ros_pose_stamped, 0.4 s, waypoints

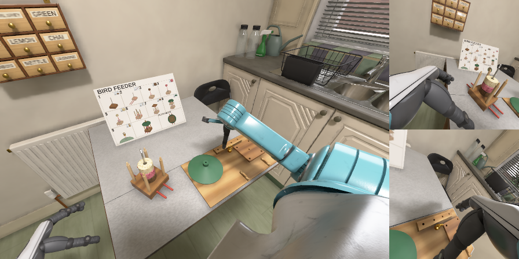R 384 -524 896, 1 -3 -100, 31 -95 3, 96, tips 15 -21 118, 21 113 121, 4 115 120. L 454 32 895, 0 -82 -57, -100 0 0, 96, tips 15 12 123, 21 -106 124, 4 -106 125. Base. Head -45 41. Camera 130 -60 1368, 54 -54 -65, -70 -71 0
right_pose: {position: {x: 0.3836, y: -0.5241, z: 0.8959}, orientation: {x: 0.987, y: 0.159, z: 0.000, w: 0.018}}
right_gripper: {position: 0.0960}
right_thumb: {thumb_x: 0.0149, thumb_y: -0.0212, thumb_z: 0.1181}
right_index: {index_x: 0.0207, index_y: 0.1134, index_z: 0.1209}
right_middle: {middle_x: 0.0040, middle_y: 0.1152, middle_z: 0.1204}
left_pose: {position: {x: 0.4536, y: 0.0324, z: 0.8954}, orientation: {x: 0.628, y: -0.626, z: 0.328, w: 0.326}}
left_gripper: {position: 0.0960}
left_thumb: {thumb_x: 0.0151, thumb_y: 0.0120, thumb_z: 0.1231}
left_index: {index_x: 0.0212, index_y: -0.1057, index_z: 0.1242}
left_middle: {middle_x: 0.0041, middle_y: -0.1062, middle_z: 0.1253}
base: {forward: 0.0000, left: 0.0000, turn_left: 0.000}
head: {pan: -0.782, tilt: 0.707}

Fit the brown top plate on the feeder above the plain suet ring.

right_pose: {position: {x: 0.3279, y: -0.6283, z: 0.8255}, orientation: {x: 0.997, y: -0.078, z: -0.001, w: 0.006}}
right_thumb: {thumb_x: 0.0148, thumb_y: -0.0212, thumb_z: 0.1181}
right_index: {index_x: 0.0210, index_y: 0.1172, index_z: 0.1181}
right_middle: {middle_x: 0.0041, middle_y: 0.1149, middle_z: 0.1204}
left_pose: {position: {x: 0.4535, y: 0.0322, z: 0.8953}, orientation: {x: 0.628, y: -0.626, z: 0.328, w: 0.326}}
head: {pan: -0.780, tilt: 0.708}
